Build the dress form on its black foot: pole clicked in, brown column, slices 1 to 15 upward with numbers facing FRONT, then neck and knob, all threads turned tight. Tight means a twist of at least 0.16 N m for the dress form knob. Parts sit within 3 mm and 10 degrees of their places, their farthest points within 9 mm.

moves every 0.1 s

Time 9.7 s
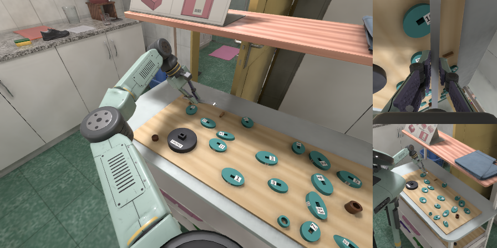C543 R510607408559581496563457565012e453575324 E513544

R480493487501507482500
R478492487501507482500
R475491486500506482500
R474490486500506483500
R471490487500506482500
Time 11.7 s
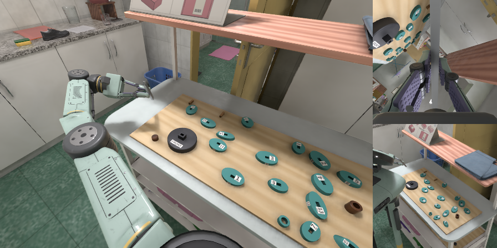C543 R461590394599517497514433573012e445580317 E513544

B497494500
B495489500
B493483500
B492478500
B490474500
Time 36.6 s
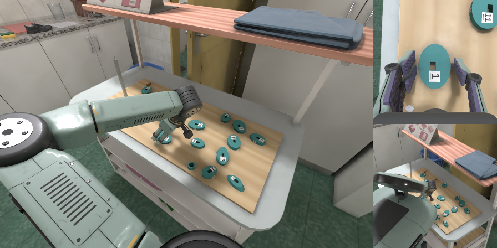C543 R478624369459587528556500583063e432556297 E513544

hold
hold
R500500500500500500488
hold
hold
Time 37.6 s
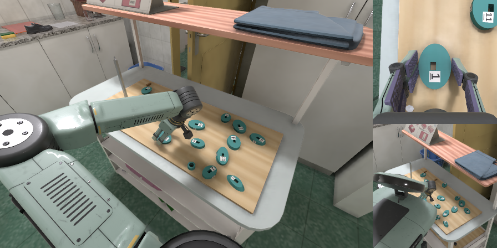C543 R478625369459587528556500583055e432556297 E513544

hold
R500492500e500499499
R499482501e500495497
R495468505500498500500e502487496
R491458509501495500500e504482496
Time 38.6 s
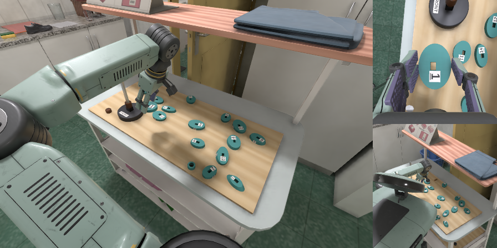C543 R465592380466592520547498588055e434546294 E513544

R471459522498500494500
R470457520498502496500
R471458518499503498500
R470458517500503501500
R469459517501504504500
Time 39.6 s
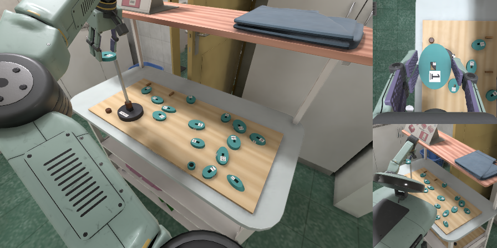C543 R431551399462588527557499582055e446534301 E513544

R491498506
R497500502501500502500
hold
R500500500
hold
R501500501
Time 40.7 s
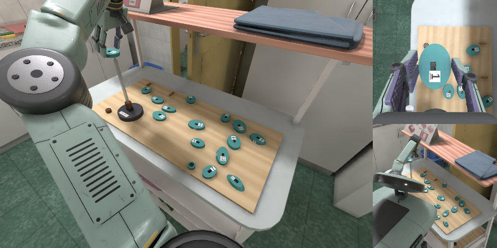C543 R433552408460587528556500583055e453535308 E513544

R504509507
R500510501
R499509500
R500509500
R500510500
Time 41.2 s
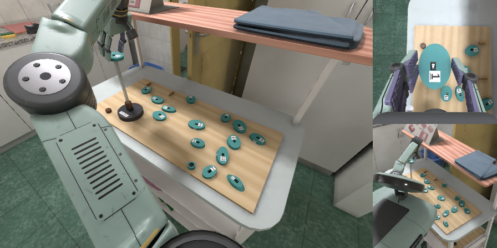C543 R434557410459587528556500583055e452537309 E513544

R500512500
R500516500
R500526500
R500536500
R500542500e484521498
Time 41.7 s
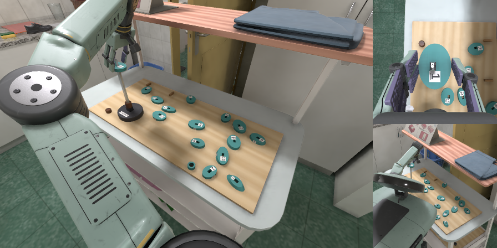C543 R434569410459587528556500583055e447541307 E513544

R500544500
R500544501
R500544500
R500543500
R500542500
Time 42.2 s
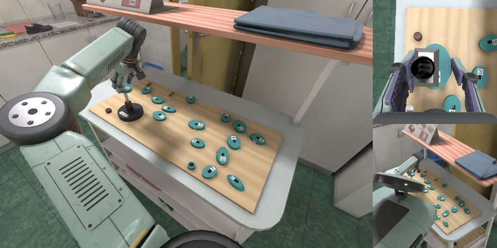C543 R434593410459587528556500583055e440553306 E513544

R500536500
R500529500
R500519500
R500510500
R500504500
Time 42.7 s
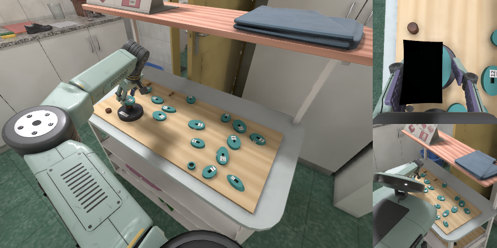C543 R434607410459587528556500583055e437559305 E513544

hold
hold
R500501500500500500515
hold
hold
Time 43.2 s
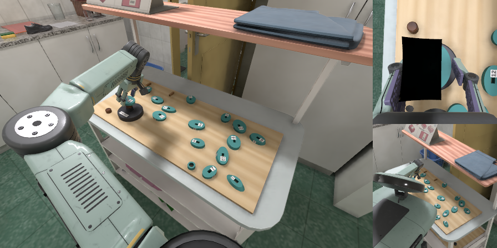C543 R434607410459587528556500583060e437559305 E513544

hold
hold
hold
R502496498
R507491495
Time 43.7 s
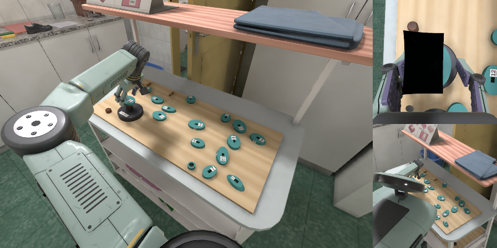C543 R435607410459587528556500583070e437558305 E513544

R517487492500502500500
R531486489499507500500
R543489488499511500500
R550496489500511500500
R553503490500511501500e503500504
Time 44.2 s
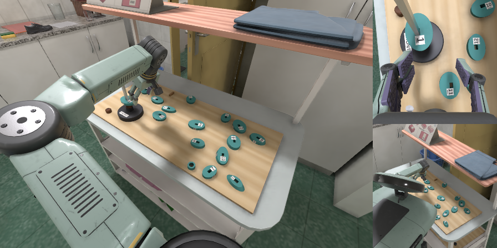C543 R456601404463587534568500573070e437554303 E513544

R554506491500510501500
R555507491500510500500
R554507492500510500500
R555508492500510500500
R554508492500510500500
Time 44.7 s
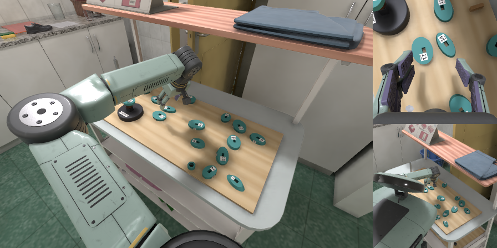C543 R485605399469586541581501559070e441553308 E513544

R553508491500510500500
R555508490500510500500e517504518
R554508491500510500500
R554508491500511500500
R553507490500511500500
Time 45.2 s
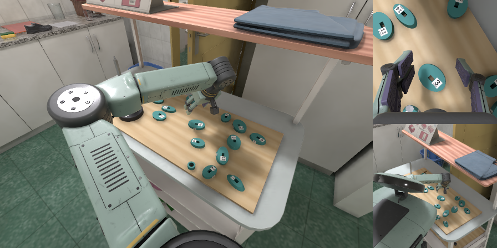C543 R515609394477585547591501542070e451554317 E513544

R554506490500511499500
R553507491499511499500
R554507490499512499500e527506519
R553507490500512499500e525507517
R554507489500512499500e529506517
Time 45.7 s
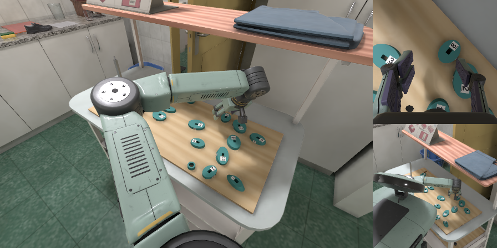C543 R544613389488586550598501522070e465556328 E513544

R547507491500510500500e526505514
R540507492499509499500
R527506495499506499500
R514504497
R506502499
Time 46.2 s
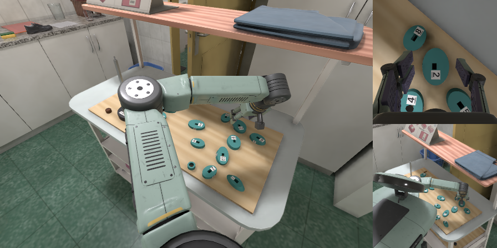C543 R560616386494587550599500511070e476558333 E513544

hold
hold
hold
R500506500
R500512500
R500516500
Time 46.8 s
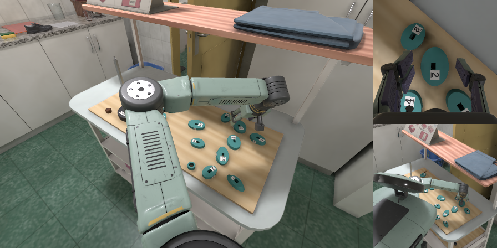C543 R560619386494586550599500511070e476559334 E513544

R500516500500500500493
R500513500
R500507500
hold
hold
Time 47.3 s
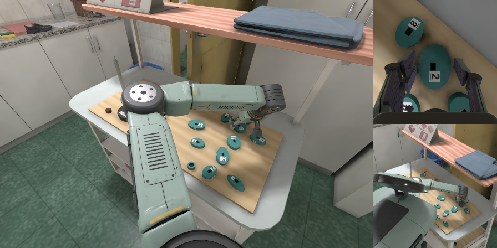C543 R560624386494586550599500511063e476562334 E513544

R500500500500500500488
hold
hold
hold
hold
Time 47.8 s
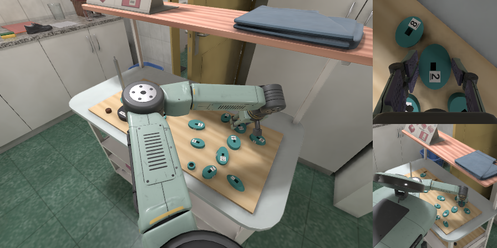C543 R560624386494586550599500511055e476562334 E513544

R500500500499500499494
hold
R500501500500500500500
hold
hold
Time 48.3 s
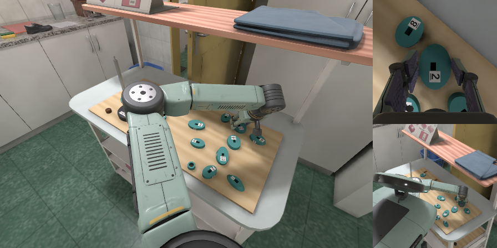C543 R560624386495587550599500511055e476562334 E513544

R500492500
R497483500
R484472502501496500500
R470467504502492500500
R459467507502490500500e474486485
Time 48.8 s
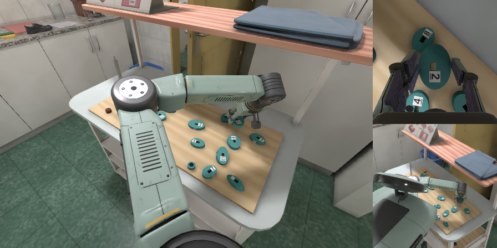C543 R554614387492586551599499517055e472556331 E513544

R453471508501490499500
R451474509500490499500
R449474509500490500500
R449475510500490500500
R450475511499490500500
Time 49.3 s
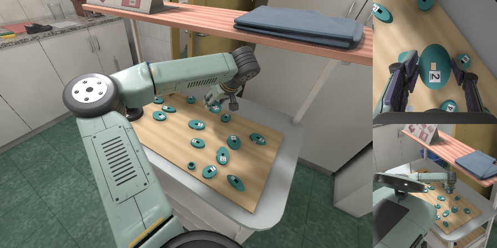C543 R527599392484586549594498534055e456550320 E513544

R451475511499490500500
R451475512499490500500e484494484
R451475512499490500500e486496486
R451474512499490500500
R453474512499490500500
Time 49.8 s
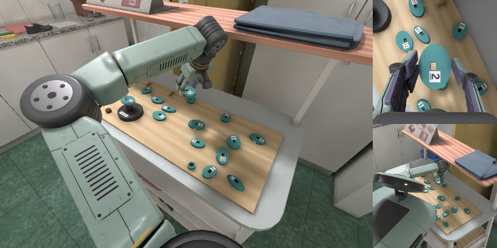C543 R500585398476587543586498551055e448546311 E513544

R453473514499489500500
R452472515499489500500
R454472515499490500500
R455472515500491500500
R454472516500491500500
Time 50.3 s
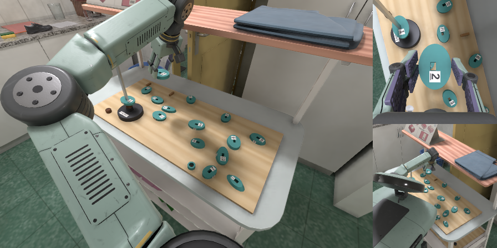C543 R474569405470588536574498567055e448541309 E513544

R455472517500491501500
R455472517500491502500
R454472518500491502500
R455475518501491502500
R461482515502493503500
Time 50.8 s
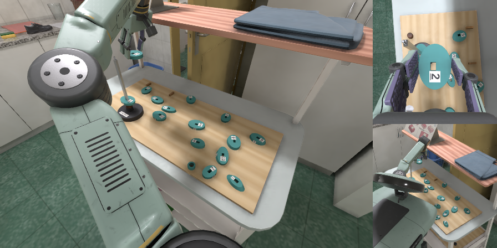C543 R449555414464589529562499578055e458536314 E513544

R468488513502494503500
R480493508501496503500
R490497505
R496499503501500502500
R499500501
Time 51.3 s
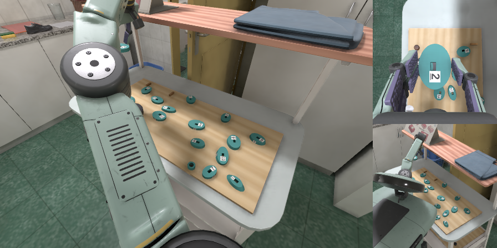C543 R439551418459587528557500582055e465536319 E513544

hold
hold
R497501493
R493501486500499499500
R490502481
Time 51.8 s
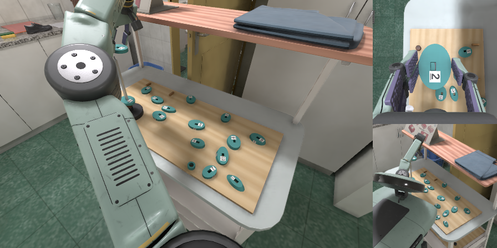C543 R437551415459586529557500582055e460536315 E513544

R490505481
R494508488499500499500
R498510496
R500511500
R499511500
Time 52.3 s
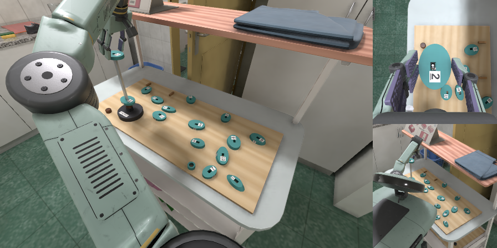C543 R435556410460587528557500582055e452537309 E513544

R499510500
R500511500
R501518500
R500526500e488514497
R500535500e485518497
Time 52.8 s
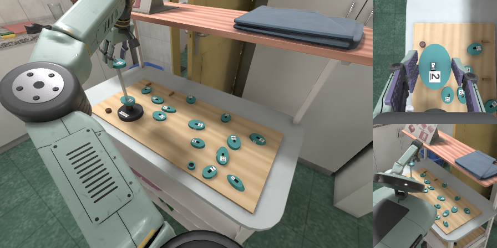C543 R434565410459587528557500582055e448541308 E513544

R500542500e484520496
R500545500
R500545500
R500545500
R500543500
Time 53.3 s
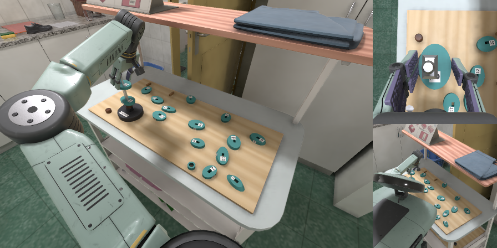C543 R435589410459587528557500582055e440551306 E513544

R500539500
R501532500
R501522500
R500512500
hold
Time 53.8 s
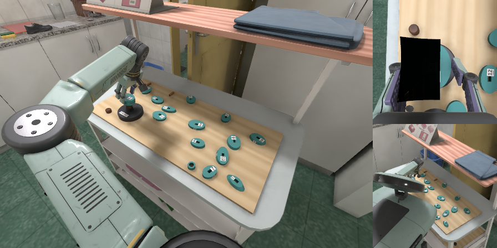C543 R435603410459587528557500582055e438558305 E513544

R500501500
hold
hold
R500501500500500500515
hold
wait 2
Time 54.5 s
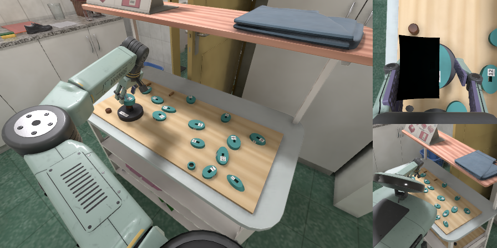C543 R435604410459587528557500582065e438558305 E513544

hold
hold
R502497498
R506493496
R514490493500499500500
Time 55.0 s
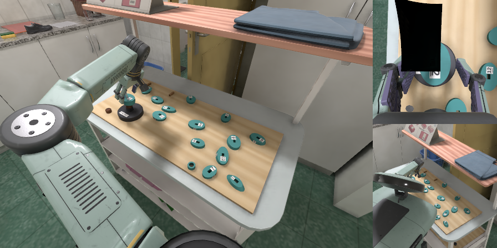C543 R437602409459587528556500583070e437557305 E513544

R525491489500497500500
R536498488500496500500
R544506488500494500500e507500508
R547510489500493500500e511502514
R548511489500493501500e514501516
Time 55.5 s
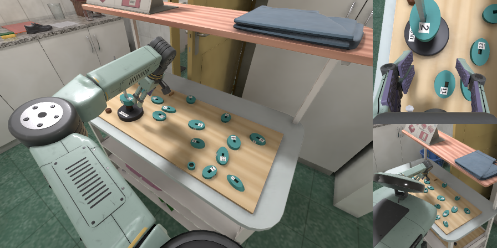C543 R458603403456587524548499588070e440555308 E513544

R548511488500494501500e516502518
R548511488500495500500
R548511488499495500500
R548510488499495500500
R549509488500496500500e524495518
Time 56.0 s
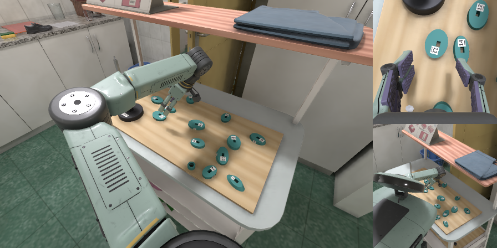C543 R485609396453586520539500592070e450556317 E513544

R548509487500497500500e525489515
R548508487500497499500
R547509487499497499500
R540509489499498499500
R532510491500498499500
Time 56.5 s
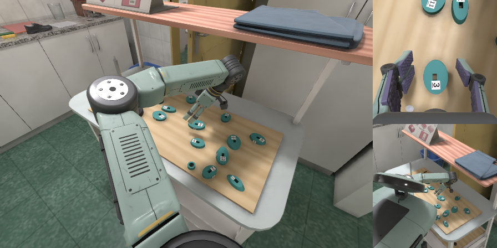C543 R507613390453586518535500594070e463554326 E513544

R520509494500498499500e515496507
R510506498499498500500e510491502
R503502500e505493500
R500501500e501497499
hold
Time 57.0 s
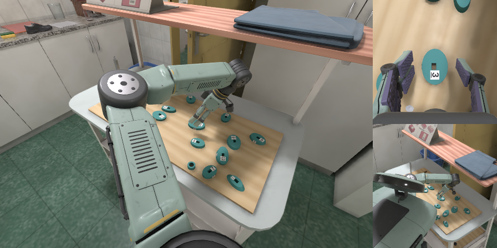C543 R513616389452586516532500595070e468552328 E513544

hold
hold
R500506500
R500513500501499500500
R500517500
R500516500500500500491
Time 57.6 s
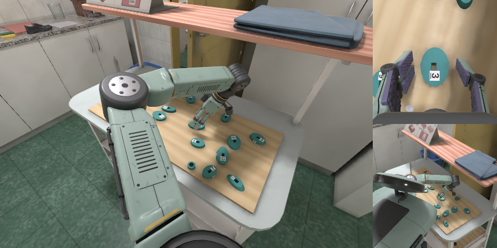C543 R513620389452586516531500595070e468554329 E513544

R501511500
R501507500
R500504500
hold
hold
